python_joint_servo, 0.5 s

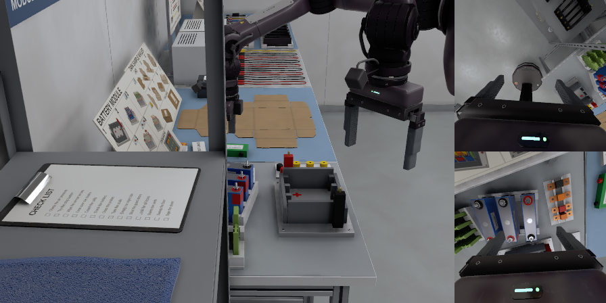R joints 78 90 -103 71 -66 8 -55, 327 -651 194, 0 0 -100, -79 -61 0, 110. L joints 121 5 -112 79 -78 34 161, 512 -5 438, 0 0 -100, 0 -100 0, 110. Torso joints 917. Base. Camera 1227 492 829, -56 -71 -42, -78 62 -2
right.servo_j([1.369, 1.576, -1.798, 1.240, -1.159, 0.134, -0.969])
right.gripper.move(0.110)
left.servo_j([2.114, 0.090, -1.947, 1.373, -1.369, 0.590, 2.810])
left.gripper.move(0.110)
torso.move(0.917)
base.move(0.000, 0.000, 0.000)

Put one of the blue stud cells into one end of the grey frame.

right.servo_j([1.314, 1.545, -1.829, 1.225, -1.070, 0.158, -0.930])
right.gripper.move(0.063)
